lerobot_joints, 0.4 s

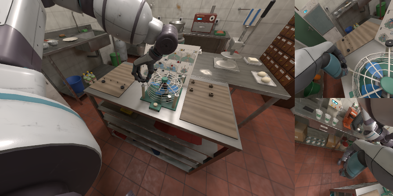R joints 167 53 -136 89 -46 115 32, 620 -439 284, 0 0 -100, -100 9 0, 36, tips 21 30 153, 30 86 155, 6 86 155. L joints -5 124 32 124 95 -102 161, 549 419 168, 0 0 -100, 34 -94 0, 21, tips 21 -39 153, 29 -80 154, 6 -80 154. Torso joints 363. Base. Head 45 45. Camera 215 57 495, 50 50 -70, 71 -71 0
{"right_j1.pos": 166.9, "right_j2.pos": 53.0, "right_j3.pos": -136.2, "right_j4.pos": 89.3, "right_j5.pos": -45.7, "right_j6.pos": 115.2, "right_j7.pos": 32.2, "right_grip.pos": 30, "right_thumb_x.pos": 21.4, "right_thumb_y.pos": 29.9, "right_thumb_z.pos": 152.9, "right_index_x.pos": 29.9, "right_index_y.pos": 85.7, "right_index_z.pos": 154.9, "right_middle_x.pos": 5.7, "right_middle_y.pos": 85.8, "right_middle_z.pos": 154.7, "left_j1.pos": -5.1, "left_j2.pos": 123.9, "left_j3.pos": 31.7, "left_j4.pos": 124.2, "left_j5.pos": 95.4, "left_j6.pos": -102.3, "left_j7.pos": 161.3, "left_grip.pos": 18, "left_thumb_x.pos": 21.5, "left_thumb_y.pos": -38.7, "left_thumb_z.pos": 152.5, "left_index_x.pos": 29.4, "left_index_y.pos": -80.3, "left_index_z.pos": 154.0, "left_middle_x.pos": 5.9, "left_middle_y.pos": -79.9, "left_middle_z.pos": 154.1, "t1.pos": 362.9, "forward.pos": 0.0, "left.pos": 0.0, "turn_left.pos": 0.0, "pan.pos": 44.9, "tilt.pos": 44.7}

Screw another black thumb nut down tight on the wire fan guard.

{"right_j1.pos": 166.9, "right_j2.pos": 53.1, "right_j3.pos": -136.3, "right_j4.pos": 89.3, "right_j5.pos": -45.7, "right_j6.pos": 115.2, "right_j7.pos": 32.2, "right_grip.pos": 30, "right_thumb_x.pos": 20.7, "right_thumb_y.pos": 30.2, "right_thumb_z.pos": 153.0, "right_index_x.pos": 30.0, "right_index_y.pos": 85.8, "right_index_z.pos": 155.0, "right_middle_x.pos": 5.6, "right_middle_y.pos": 85.6, "right_middle_z.pos": 154.7, "left_j1.pos": -4.3, "left_j2.pos": 125.1, "left_j3.pos": 29.7, "left_j4.pos": 124.4, "left_j5.pos": 95.4, "left_j6.pos": -100.3, "left_j7.pos": 161.1, "left_grip.pos": 5, "left_thumb_x.pos": 22.6, "left_thumb_y.pos": -49.8, "left_thumb_z.pos": 149.5, "left_index_x.pos": 29.1, "left_index_y.pos": -71.6, "left_index_z.pos": 151.7, "left_middle_x.pos": 6.1, "left_middle_y.pos": -76.4, "left_middle_z.pos": 153.1, "t1.pos": 362.9, "forward.pos": -0.1, "left.pos": 0.1, "turn_left.pos": 0.0, "pan.pos": 44.8, "tilt.pos": 44.7}
